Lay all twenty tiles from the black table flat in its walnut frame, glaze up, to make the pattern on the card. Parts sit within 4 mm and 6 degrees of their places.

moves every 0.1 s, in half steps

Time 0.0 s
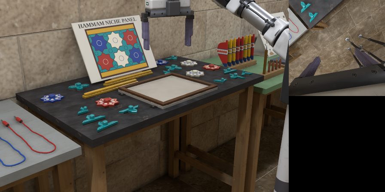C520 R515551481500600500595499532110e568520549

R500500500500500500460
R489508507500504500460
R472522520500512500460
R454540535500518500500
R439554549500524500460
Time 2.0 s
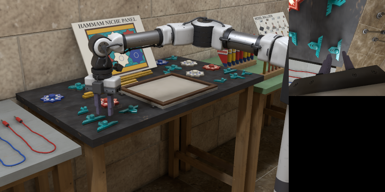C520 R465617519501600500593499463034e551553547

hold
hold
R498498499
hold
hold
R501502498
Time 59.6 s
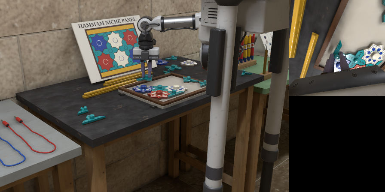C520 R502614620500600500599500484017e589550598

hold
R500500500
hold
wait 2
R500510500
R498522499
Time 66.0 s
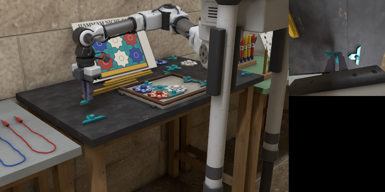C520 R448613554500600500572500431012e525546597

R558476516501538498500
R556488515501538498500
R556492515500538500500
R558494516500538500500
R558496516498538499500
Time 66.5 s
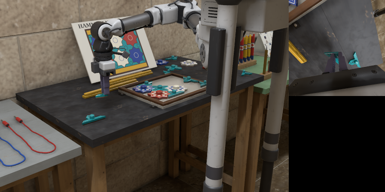C520 R464610558500600500543500410012e541540600

R556498515498538499500
R558500516501536498500
R558500516501536498500
R559500514500538500500
R559500514500538500500
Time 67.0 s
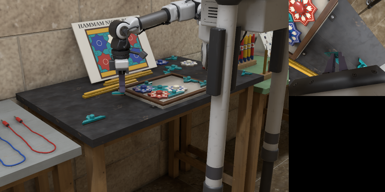C520 R480610563500600500509500400012e558537601

R559500514500536500500
R556500515498536499500
R556500515498538499500
R557500513501538498500
R559500512501538498500
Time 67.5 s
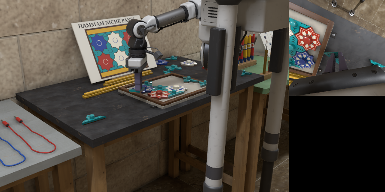C520 R495610566500600500473500404012e576534598

R559500514500538500500
R559500514500536500500e572524483
R555502513500534500500e568538486
R551502511498532499500e562522479
R543502511501528498500e548504478
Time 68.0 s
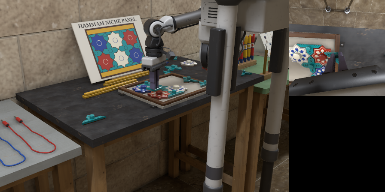C520 R510610570500600499444499417012e595537592

R532502507501522498500e534498482
R520508505500512500500
R508520503500504500500
R502522501
hold
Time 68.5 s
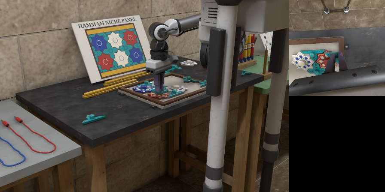C520 R514614571500600500437500422012e600538590

hold
hold
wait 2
R498510499
R498522499
R498528499
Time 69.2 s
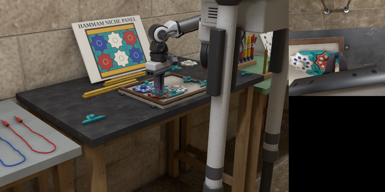C520 R513616571500600500437500422012e600539591

R500526500
R500520500
R500516500500500500510
hold
hold
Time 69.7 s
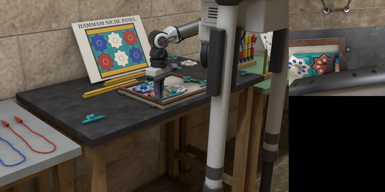C520 R513621571500600500437500422013e599542592

hold
R500496500
R501478504500498500500
R504458514
R508460549500494500500
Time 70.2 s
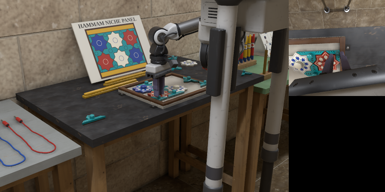C520 R514617572500600500438500422022e600540591

R515474584500488500506
R518486601500486500500
R517494603500484500500
R517498603500484500500
R518500606500486500500
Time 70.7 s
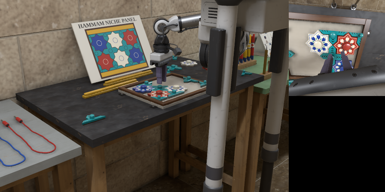C520 R518613598500600499449499414028e607542587

R518500606502486501500
R517500603502486501500
R517500603503486499500
R516502605503484499500
R516502605502484501500
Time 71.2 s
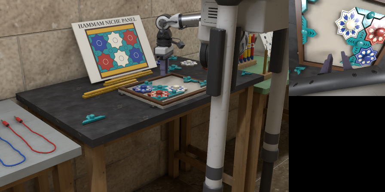C520 R523613626500600499461499408028e604546590

R516502605502486501500
R516502605502486501500
R516502605503484499500
R517504603503486499500
R517506603502486501500
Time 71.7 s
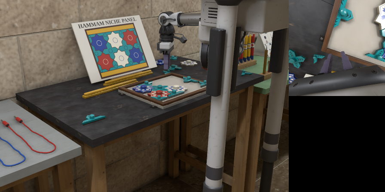C520 R527614655500600499474499403028e595550596

R515512596502486501500
R514516583503488499500
R507516564503492499500
R505514546503494499500
R502508524
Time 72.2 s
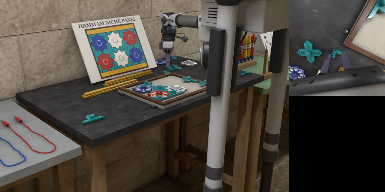C520 R531617675500600499484499401028e582555601

hold
hold
hold
hold
R500516500
